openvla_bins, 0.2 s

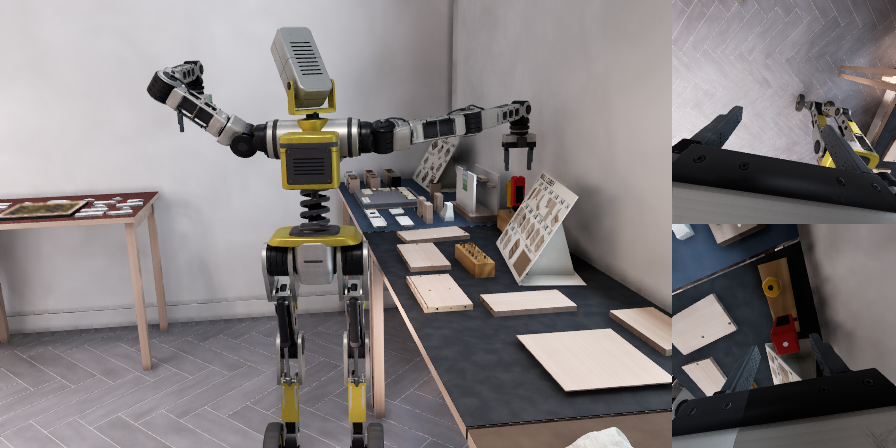R 666 -209 2182, 4 97 25, 100 -3 -1, 70. L -503 -349 2175, 3 97 25, 100 -2 -7, 110. Base. Camera 1432, -3 -97 -25

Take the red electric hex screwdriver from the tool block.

129 137 130 128 128 128 162 128 128 128 128 128 128 255 128 128 128
